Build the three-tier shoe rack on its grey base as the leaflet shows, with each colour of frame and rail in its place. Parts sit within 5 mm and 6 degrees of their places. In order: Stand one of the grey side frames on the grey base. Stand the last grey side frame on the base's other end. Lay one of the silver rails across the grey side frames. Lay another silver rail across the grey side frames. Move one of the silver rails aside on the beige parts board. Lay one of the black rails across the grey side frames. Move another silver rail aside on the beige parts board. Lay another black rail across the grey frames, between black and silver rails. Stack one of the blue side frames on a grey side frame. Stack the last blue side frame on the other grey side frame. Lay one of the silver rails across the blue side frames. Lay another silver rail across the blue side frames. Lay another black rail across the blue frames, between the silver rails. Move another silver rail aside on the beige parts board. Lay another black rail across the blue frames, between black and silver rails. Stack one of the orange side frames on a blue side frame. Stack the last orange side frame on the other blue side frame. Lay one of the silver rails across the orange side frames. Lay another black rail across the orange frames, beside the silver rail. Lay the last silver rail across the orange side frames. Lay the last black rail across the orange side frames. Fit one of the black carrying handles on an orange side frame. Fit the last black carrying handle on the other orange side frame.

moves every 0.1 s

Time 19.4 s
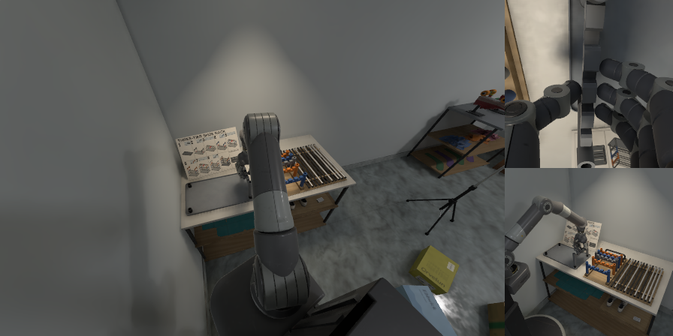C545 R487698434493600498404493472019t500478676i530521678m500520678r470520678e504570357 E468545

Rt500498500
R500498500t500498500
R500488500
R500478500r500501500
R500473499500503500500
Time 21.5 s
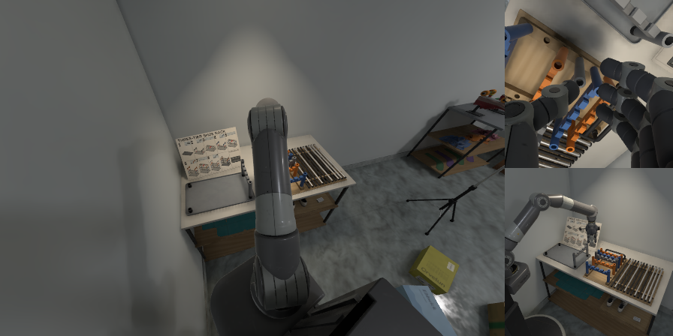C545 R516670446495600504426494567021t500477676i530521679m500521678r470521678e509563352 E468545

R537517515500519500500
R537516514500518500500
R537516514501518500500
R536515514501518499500
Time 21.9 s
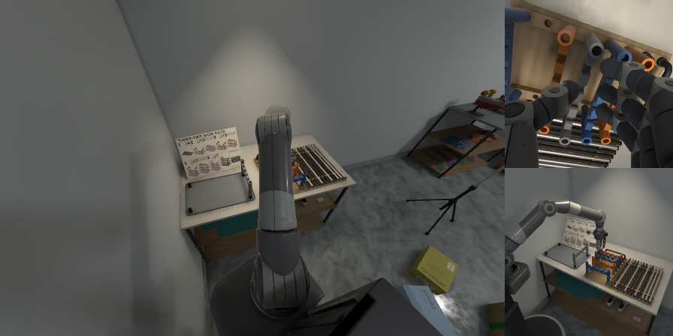C545 R533677453496600505448494585021t500477676i530521679m500521678r470521678e514573359 E468545

R534514513500517499500
R525511511500514500500
R519508507501510500500
R509503503501505500500
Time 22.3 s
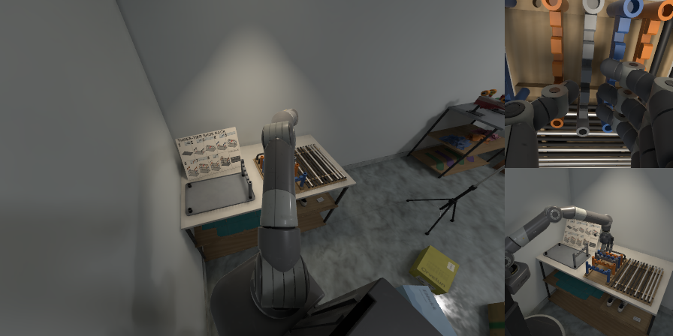C546 R544682457498600505466495594021t500477676i530521679m500521678r470521678e519582364 E468545

hold
hold
R500510500e496504502
R500520500
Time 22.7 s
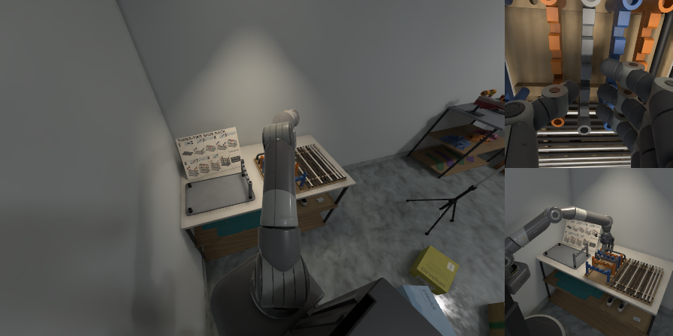C545 R545684458498600506469494595021t500477676i530521679m500521678r470521678e519583365 E468545

R500526500
R499526500
R500523500
R500518500t500504500i500495499m500496500r500496500
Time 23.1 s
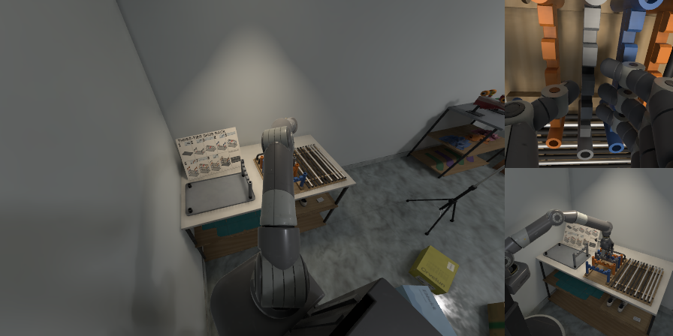C545 R545694458498600505469494595021t500477676i530521679m500521678r470521678e519589367 E468545

R500512500t500505500i500494499
R500505500i500494500m500495500r500495500
R500501500t500505500i500495500m500495500r500495500
Rt500499500i500501500m500495500r500495500
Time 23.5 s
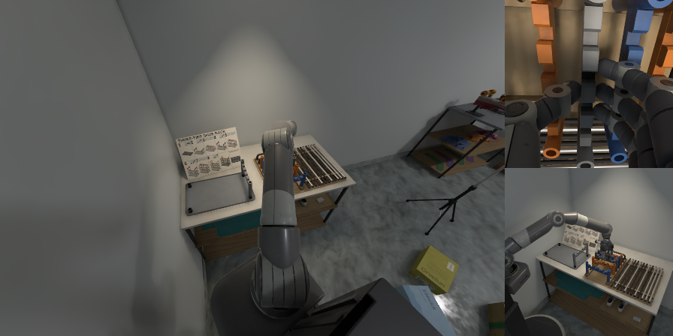C545 R545698458498600506469494595013t500480676i530516679m500516678r470516678e520591367 E468545

Rt500502500i500499500m500499500r500499500
Rt500507498i500496499m500498499r500498499
R500499500t500513495i500493498m500496498r500496498
R500490500t500516493i500492497m500493497r500493497
R500478500
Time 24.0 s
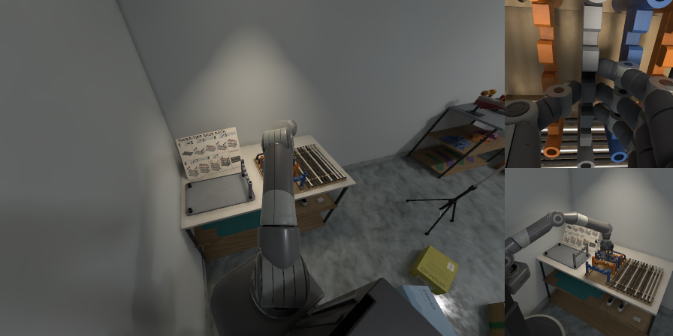C546 R545698458498600505469494595012t500481676i530516679m500516678r470516678e519590367 E468545

R498467498t500515494i500491497m500492497r500492497
R494462497500499500500
R484460493500497500500
R474460488500495500500
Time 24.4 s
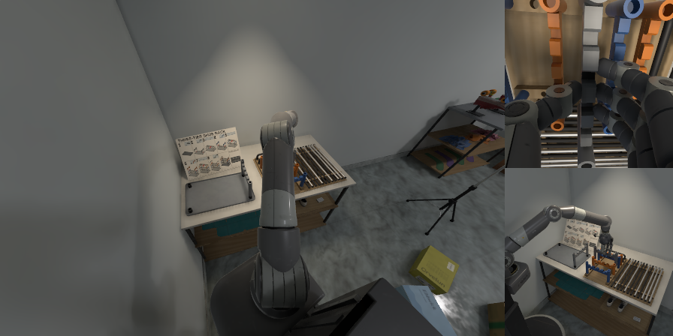C546 R542681456498600506467493594011t500482676i530515678m500516678r470516678e517579362 E468545

R467462484499494500500
R463467482499493499500
R460472481499492500500
R457476479499491500500
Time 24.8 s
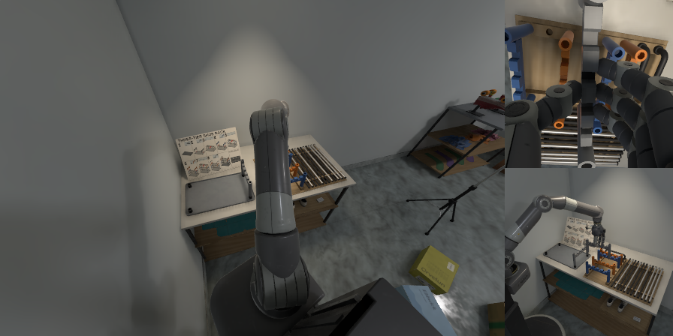C546 R526666449497600506457493590011t500482676i530515678m500516678r470516678e509564353 E468545

R456481478499490500500
R454486478499488500500
R454490478499486500500
R453493478499485500500e482486482
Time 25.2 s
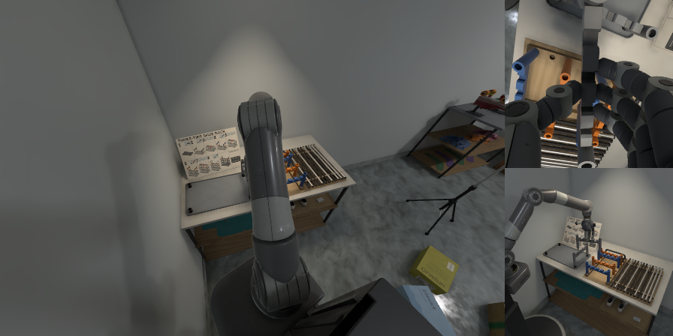C545 R507660439497600506442494581011t500482676i530515678m500516678r470516678e502554343 E468545

R453496477499484500500
R452499477499483500500
R453501477500483500500
R454503477500483500500
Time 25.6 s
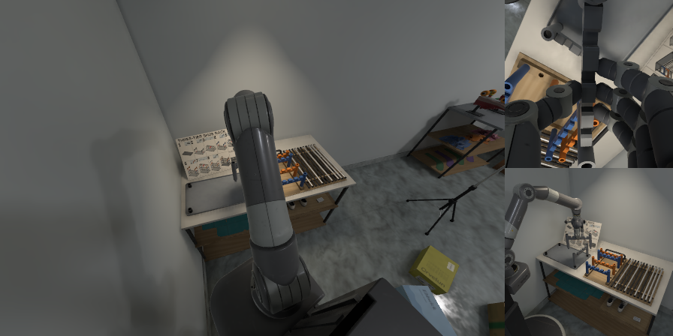C545 R488659430496600504425494566011t500482676i530515678m500516678r470516678e495549336 E468545

R453505478499482500500
R454508478499482500500
R454511478499482501500
R454513478499482501500
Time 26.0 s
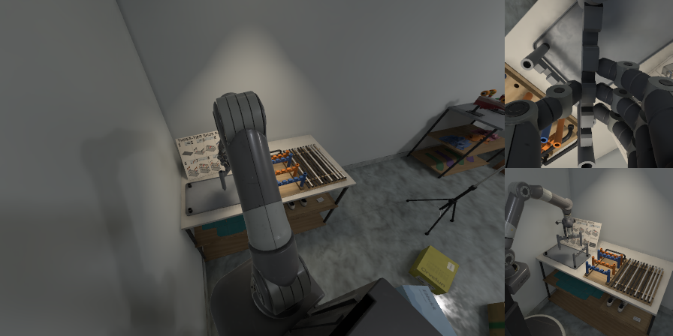C546 R468662420495600503410494543011t500482676i530515678m500516678r470516678e490548332 E468545

R455515478500482500500
R456516479500482500500
R456517478500482501500
R457519479500482501500
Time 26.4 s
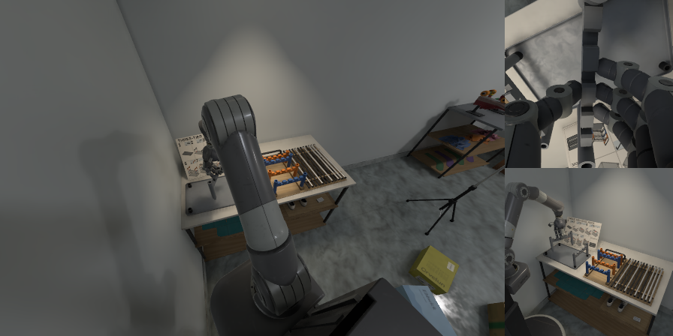C545 R446670409494600500401494513011t500482676i530515678m500516678r470516678e484549332 E468545

R457521479500482500500
R457522480500483500500
R459522480500483501500
R462521481500484501500e480513501
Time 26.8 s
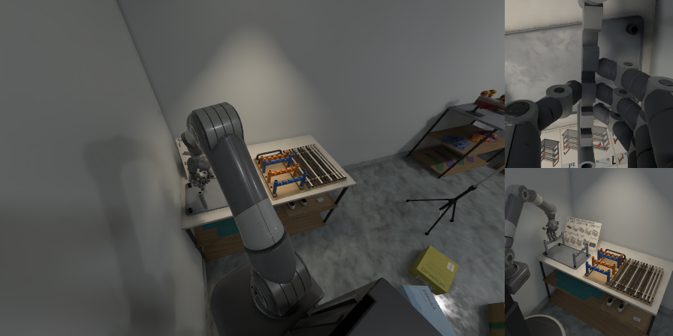C545 R427680400494600498401494486011t500482676i530515678m500516678r470516678e476555333 E468545

R470517485500488500500e482511500
R478513489500491500500
R489506495500495501500
hold
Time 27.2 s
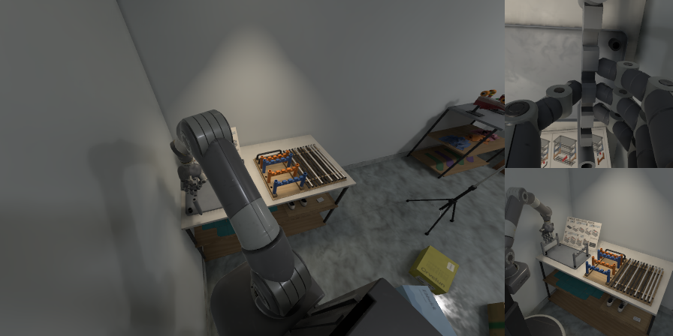C546 R417686395495600497404494472011t500482676i530515678m500516678r470516678e471559334 E468545

hold
hold
R491501506
R480502513501500501500
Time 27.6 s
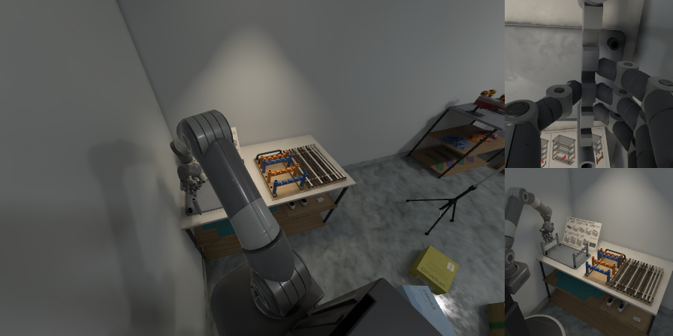C545 R415686396494600497404493472011t500482676i530515678m500516678r470516678e470560335 E468545

R469504520
R464505523500501501500
R466505521
R473506517
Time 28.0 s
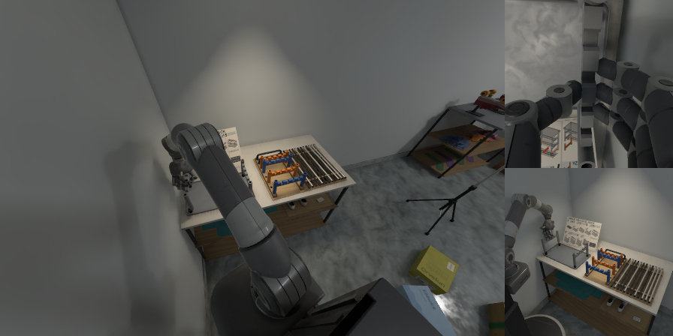C546 R403687403493600497404493473011t500482676i530515678m500516678r470516678e462572340 E468545

R483509511501500502500
R492513505
R498514502
R500514500
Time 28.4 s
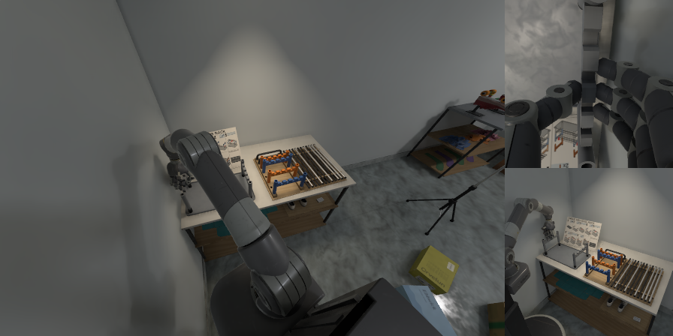C545 R396692407492600498404492473011t500482676i530515678m500516678r470516678e459579342 E468545

R500513500
R501512500
R500507500t500513495i500491496r500491497
R500502500
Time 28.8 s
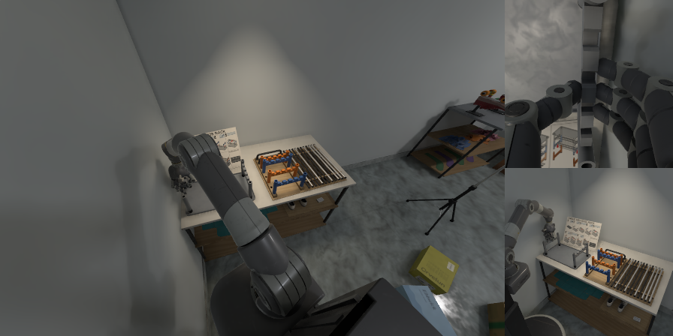C545 R396698408492600498404491473011t500482676i530515678m500516678r470516678e459582343 E468545

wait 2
Rt500507498i500495499m500496499r500496499
Rt500499500i500499500m500499500r500499500
Rt500498500i500501500m500502500r500501500
Rt500497500i500503500m500503500r500503500
Rt500497500i500504500m500504500r500504500
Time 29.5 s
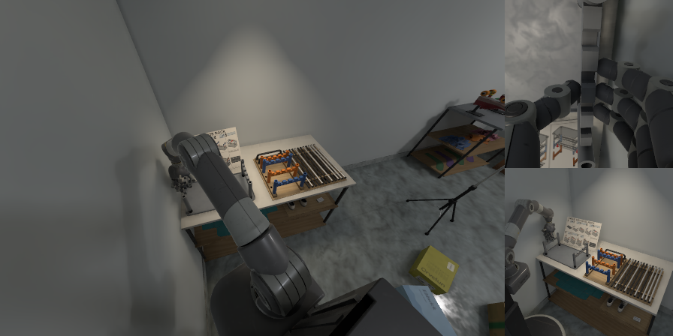C545 R396698408492600498404491473014t500479676i530516678m500517678r470517678e459582343 E468545

Ri500504500r500504500
R500500500i500504500m500503500
hold
hold
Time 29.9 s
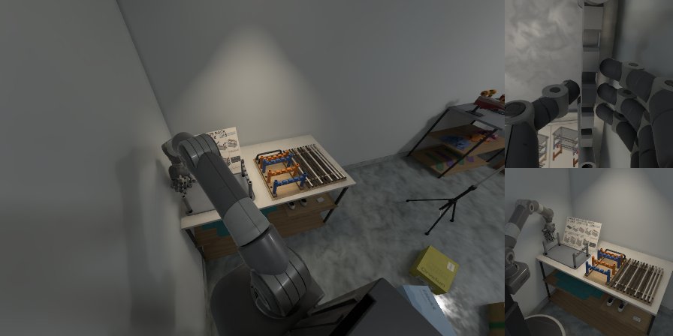C545 R396698408492600498404491473020t500477676i530521678m500520678r470521678e459582343 E468545

hold
R500494500
R500484500
R501474498
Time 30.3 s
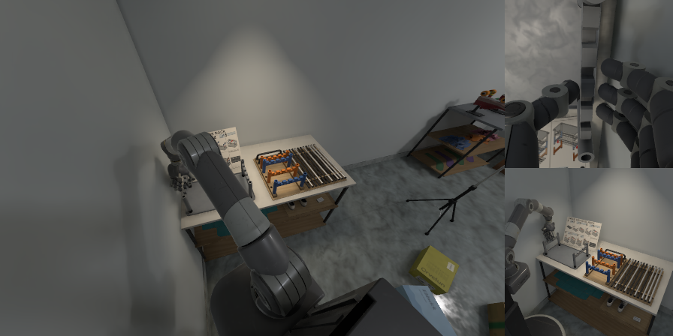C546 R396693407491600498404491473021t500477676i530522678m500521678r470521678e459580343 E468545

R503469496500499499500
R509470488500496499500t500502499i500498499m500499499r500498499
R518475474500492500500t500506498i500496499m500497499r500496499
R525480464500489500500t500502499i500498499m500499499r500498499
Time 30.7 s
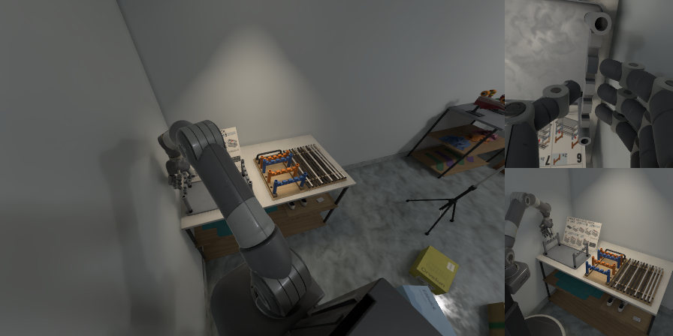C546 R402681399492600498407492465017t500479675i530520678m500520677r470519678e464567337 E468545

R528484461499488499500t500506498i500497499m500497499r500497499
R528488461499486499500t500510496i500495498m500495498r500495498
R528491460499485499500t500511496i500494498m500494498r500494498
R529491459499485499500i500496499m500495499
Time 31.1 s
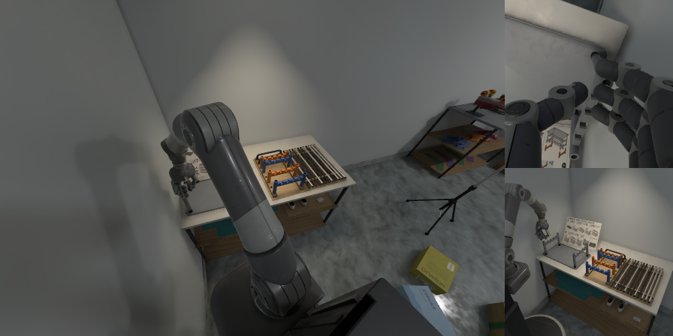C545 R414676382493600497416492446004t500488672i530515676m500515676r470514676e475551328 E468545

R528492459499485499500t500494503i500504502m500504502r500503502e519474476
R528493459499484499500t500491504i500504502m500504502
R528494459499484499500
R529495460500484499500t500495502m500501501
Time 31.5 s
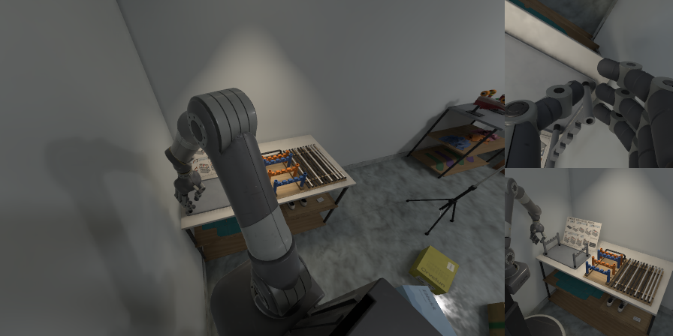C545 R427673364494600495432493427013t500482675i530518678m500518677r470517678e484540318 E468545

R528496461500484499500
R523496466499486499500
R517497474499489499500
R511499485499493499500
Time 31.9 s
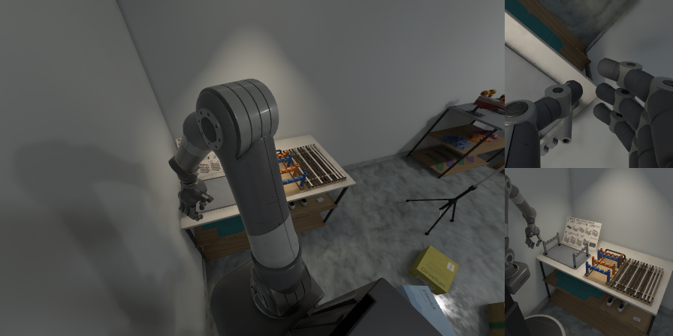C545 R436672350496600495447493415015t500480676i530518678m500518678r470518678e492534308 E468545

R505500494
R501500499
hold
hold
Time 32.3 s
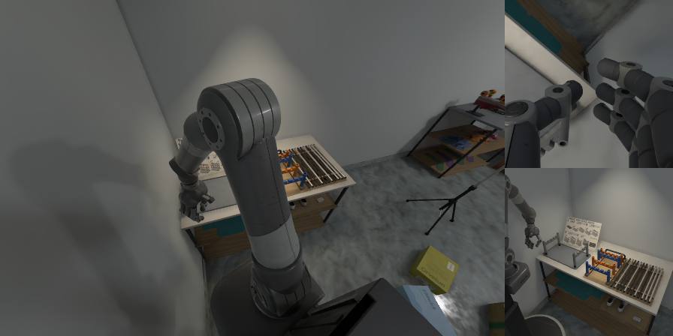C545 R437672350496600494448493415015t500480676i530518678m500518678r470518678e493533307 E468545

B500500498
B500500493
B500500485
B500500477
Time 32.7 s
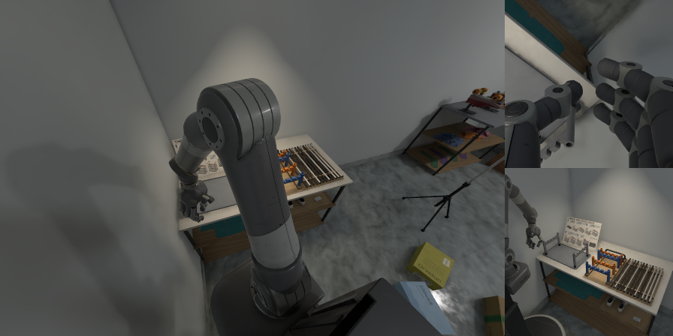C545 R437672350497600494448493415015t500480676i530518678m500518678r470518678e492533307 E468545

B500500470
R501500501 B500500463
B500500456
B500500449
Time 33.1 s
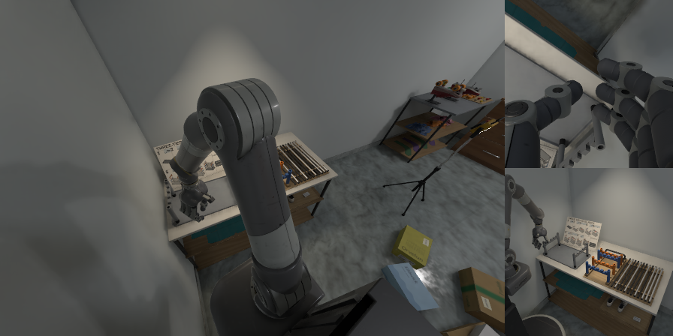C545 R437672350497600494448493415015t500480676i530518678m500518678r470518678e492534307 E468545

B500500443
B500500438
B500500434
B500500429
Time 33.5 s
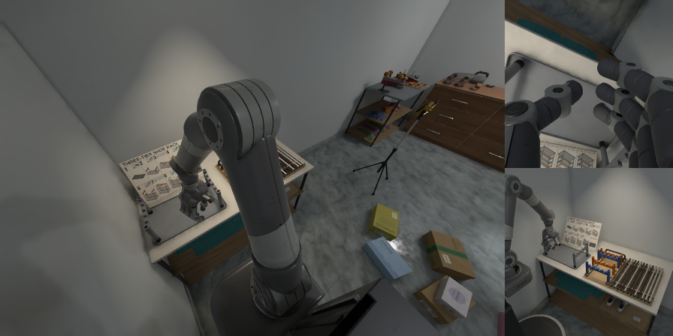C545 R437672350497600494448493415015t500480676i530518678m500518678r470518678e491534307 E468545

B500500425
R501500501 B500500422
B500500420
B500500419
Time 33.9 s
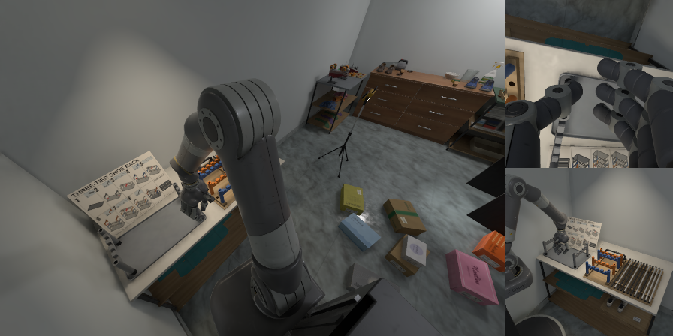C545 R437672350497600494448493415015t500480676i530518678m500518678r470518678e491534307 E468545

B500500418
B500500417
B500500418
B500500420
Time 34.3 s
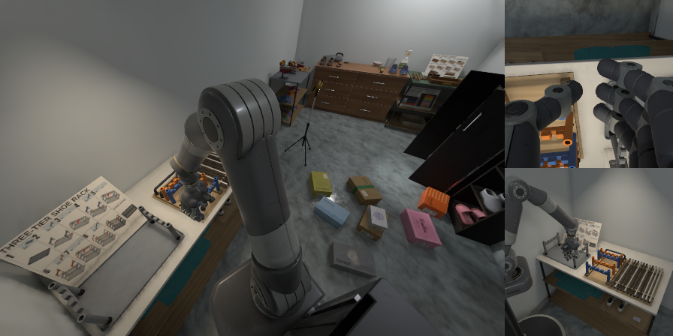C546 R437672350497600494448493415015t500480676i530518678m500518678r470518678e491534307 E468545

B500500422
B500500424
B500500428
B500500432
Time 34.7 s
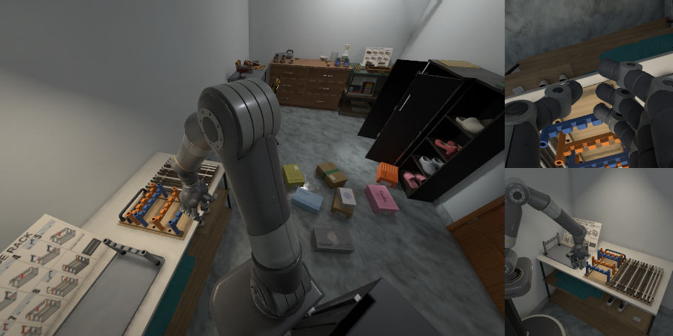C545 R437672350496600494448493415015t500480676i530518678m500518678r470518678e491534307 E468545

B500500437
B500500443
R499500499 B500500449
B500500455
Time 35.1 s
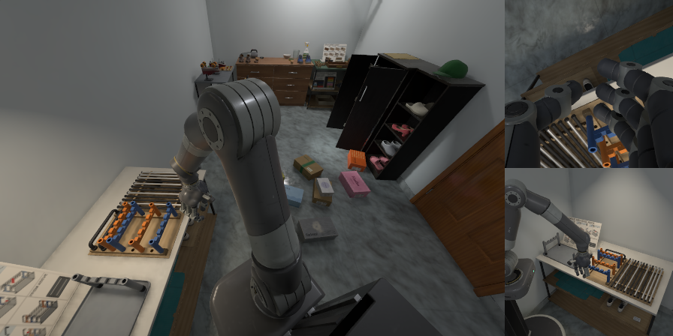C545 R437672350496600494448493415015t500480676i530518678m500518678r470518678e492534307 E468545

B500500461
B500500469
B500500476
B500500484
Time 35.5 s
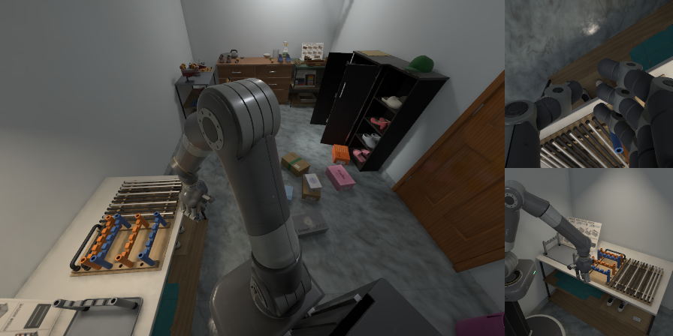C545 R437672350496600494448493415015t500480676i530518678m500518678r470518678e492534308 E468545

R499500499 B500500492
B503500498
B510500500
R500500501 B521500500
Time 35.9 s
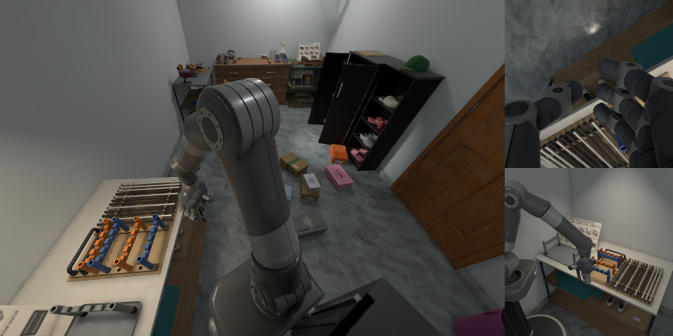C545 R437672350496600494448493415015t500480676i530518678m500518678r470518678e493534307 E468545

B532500500
B541500500
B549500500
B556500499
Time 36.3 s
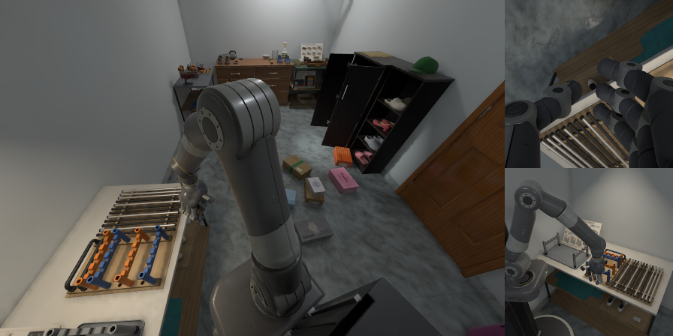C545 R437672350496600494448493415015t500480676i530518678m500518678r470518678e494533305 E468545

B562500499
B565500499
B566500499
B565500499
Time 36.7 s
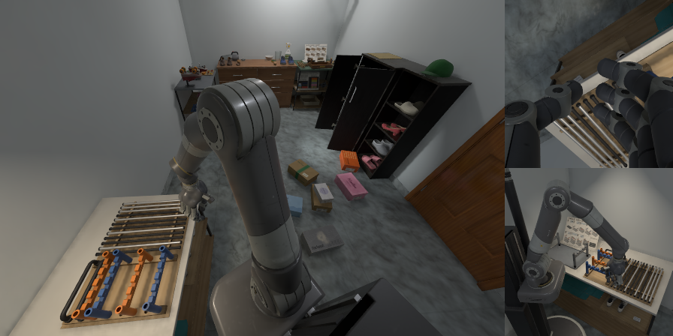C545 R437672350497600494448493415015t500480676i530518678m500518678r470518678e492534308 E468545

B563500499
B558500499
B551500500
B544500500
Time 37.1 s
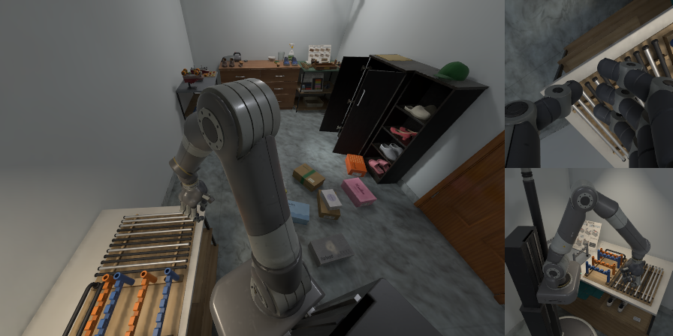C546 R437672350497600494448493415015t500480676i530518678m500518678r470518678e493534307 E468545

B535500499
B525500499
B513500500
B504500503
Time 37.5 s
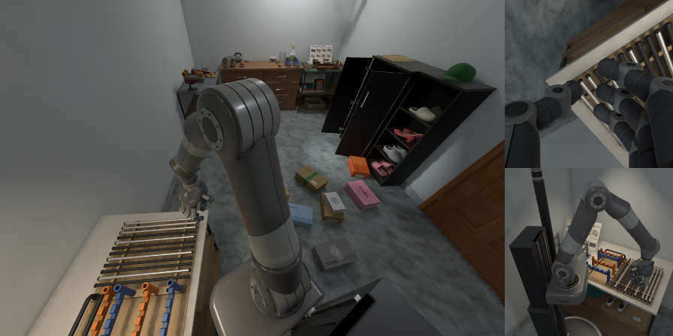C546 R437672350497600494448493415015t500480676i530518678m500518678r470518678e493534307 E468545

B500500511
B499500525
B499500538
R499500499 B500500549
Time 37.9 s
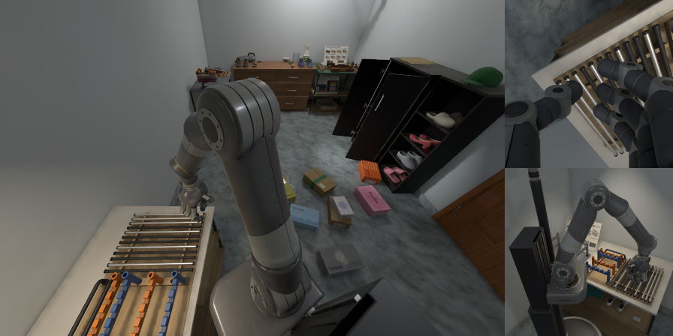C546 R437672350496600494448493415015t500480676i530518678m500518678r470518678e493534308 E468545

R499500499500499500500 B500500559
R499500499 B500500567
B500500572
B500500574
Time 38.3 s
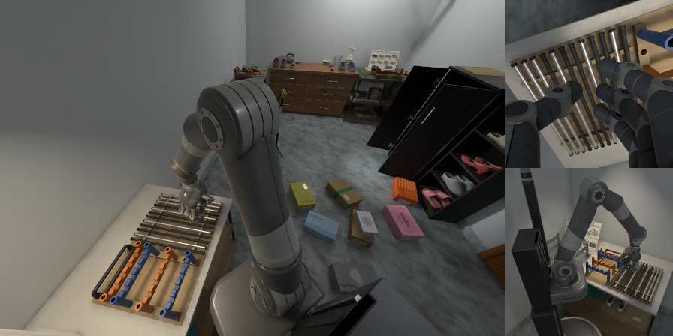C545 R437672349496600494449493414015t500480676i530518678m500518678r470518678e494534309 E468545

B500500573
B500500570
B500500565
B500500558
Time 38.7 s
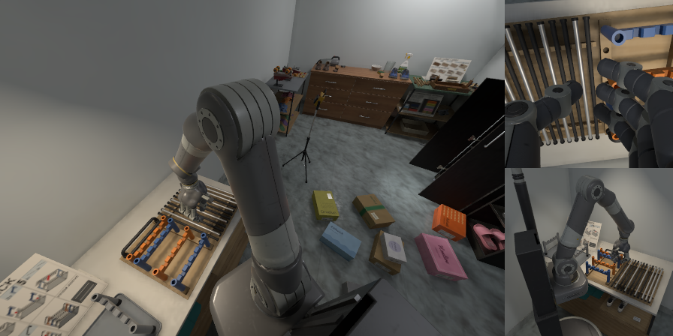C545 R437672349497600494449493414015t500480676i530518678m500518678r470518678e493534308 E468545

B500500548
R501500501 B500500536
B500500523
R501500501 B500500510
